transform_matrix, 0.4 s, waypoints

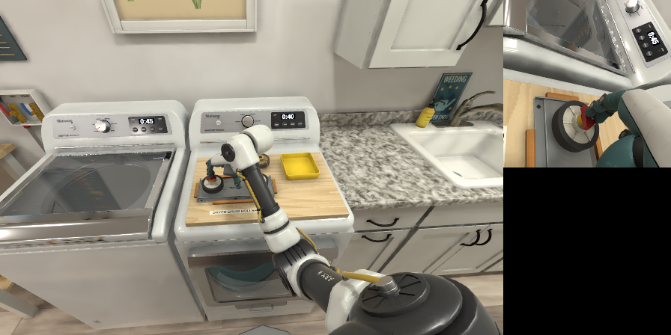R 535 -249 1061, 9 -4 -100, 88 48 6, 92, tips 15 -6 124, 23 101 125, 6 102 123, -10 40 66, -21 39 59. Base. Head -33 40. Camera 57 -48 1544, 64 -41 -64, -54 -84 0
matrix: -0.471 0.878 0.089 0.535 0.879 0.476 -0.039 -0.249 -0.077 0.060 -0.995 1.061; gripper: 0.092; thumb: 0.015 -0.006 0.124; index: 0.023 0.101 0.125; middle: 0.006 0.102 0.123; ring: -0.010 0.040 0.066; little: -0.021 0.039 0.059
base: 0.000 0.000 0.000
head: -0.573 0.700

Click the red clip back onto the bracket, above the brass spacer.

matrix: -0.474 0.880 0.021 0.535 0.879 0.474 -0.058 -0.251 -0.061 -0.009 -0.998 1.046; gripper: 0.088; index: 0.024 0.097 0.126; middle: 0.006 0.097 0.127; little: -0.021 0.039 0.060
head: -0.565 0.698
